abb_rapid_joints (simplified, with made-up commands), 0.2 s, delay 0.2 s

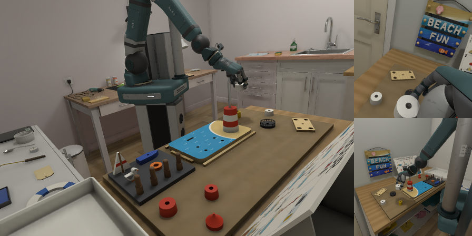R joints -84 12 133 -8 38, 78 492 1027, -35 24 -91, 58 82 0, 23, tips 15 20 124, 16 71 125, 6 44 64. Torso joints 670. Base. Camera 1003 603 1239, -86 -39 -34, -37 92 -12
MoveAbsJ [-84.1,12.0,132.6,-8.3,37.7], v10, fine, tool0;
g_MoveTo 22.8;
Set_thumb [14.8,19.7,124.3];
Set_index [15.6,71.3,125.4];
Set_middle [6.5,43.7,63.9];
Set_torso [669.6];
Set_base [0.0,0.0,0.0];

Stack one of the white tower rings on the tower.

MoveAbsJ [-76.3,4.2,127.8,4.3,38.0], v300, fine, tool0;
g_MoveTo 7.9;
Set_thumb [16.1,33.0,122.1];
Set_index [16.1,58.7,123.0];
Set_middle [6.5,44.7,62.9];
Set_base [0.2,0.0,0.0];
